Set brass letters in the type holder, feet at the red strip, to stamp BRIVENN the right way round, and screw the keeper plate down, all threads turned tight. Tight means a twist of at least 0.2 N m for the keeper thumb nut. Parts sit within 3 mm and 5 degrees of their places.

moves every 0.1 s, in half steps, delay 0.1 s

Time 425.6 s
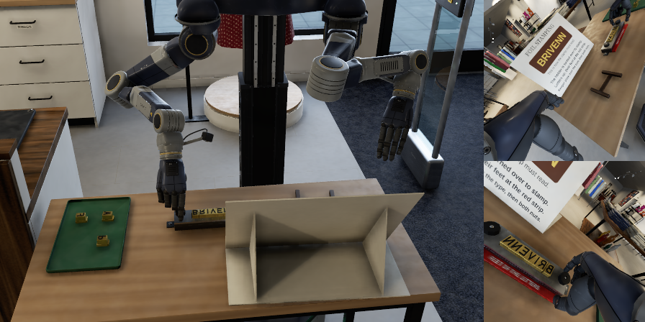C532 R457722537500600501510501401030t515519625i515584625m507543574r490540566l479539559e410675627 L601693568500600500544500590096t515512623i521394624m504394625r487393622l472396602e553635554

R482498516i500494500e488478518
R488500524i500494500e486472520
R498500528i501494500e490476518
R506500528i501493500e492482514
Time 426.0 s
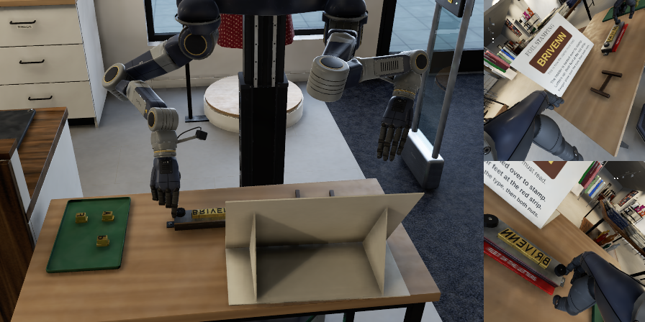C532 R453722540500600500510500400028t515519625i514579626m507543574r490540566l479539560e407671631 L601693568500600500544500590096t515512623i521394624m504394625r487393622l472396602e553635554

R518498524i502492500e494490504
R528498518e496496492
R536498508e496500478
R538500496i502500500e496504468
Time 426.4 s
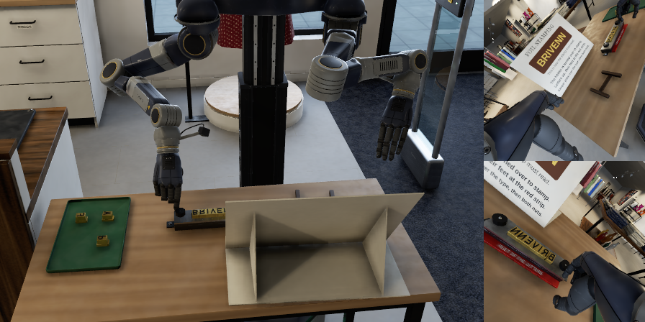C532 R455722544500600500509500400023t515519625i515569625m507543574r490540566l479539560e406668634 L601692569500600500544500590096t515512623i521394624m504394625r487393622l472396602e553635554

R530500484i501504500
R518502476i500507500
R504502474i500509501
R492500474i499511501
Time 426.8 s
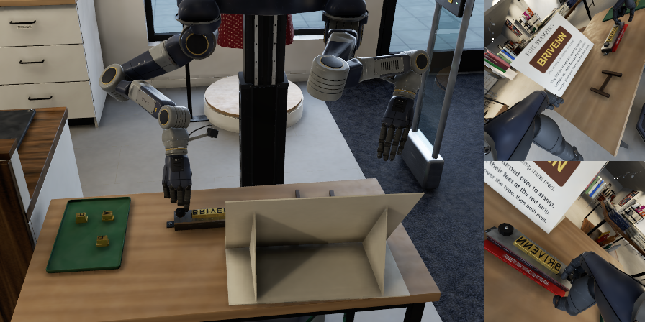C532 R461722541500600500510500401021t515519625i517567624m507543574r490540566l479539560e406670627 L602693569500600500544500590096t515512623i521394624m504394625r487393622l472396602e553635554

R482500478i498510501
R472500484i498511501
R466500496
R470500508i498501500
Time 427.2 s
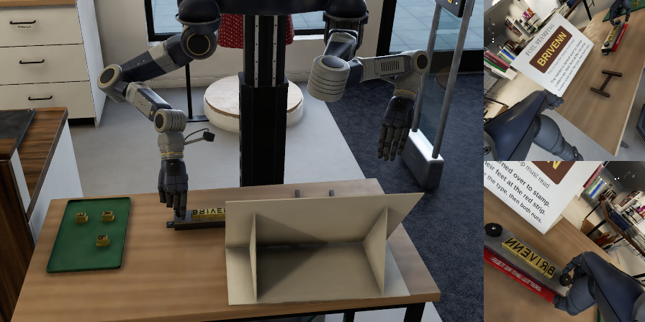C532 R458722536500600500510500401028t515519625i516580626m507543574r490540566l479539560e405669624 L602693568500600500544500590096t515512623i521394624m504394625r487393622l472396602e553635554

R480498518i498499500
R488498524i499497500
R498498526i500496500e496484518
R508498526i501494500e494484510
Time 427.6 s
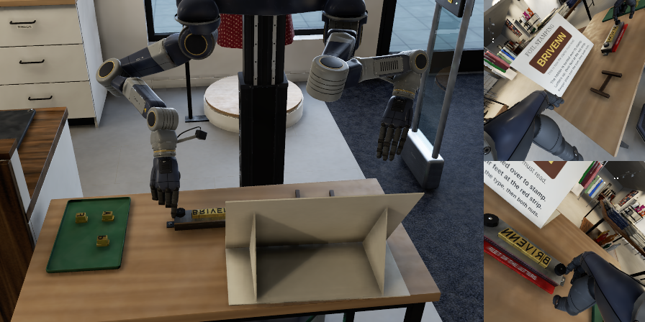C532 R453722540500600500510500400028t515519625i514581626m507543574r490540566l479539560e404666629 L601693569500600500544500590096t515512623i521394624m504394625r487393622l472396602e553635554

R518500522i502493500e496490502
R528498518i502492500e498498492
R538498508i502493499e502510480
R540498498
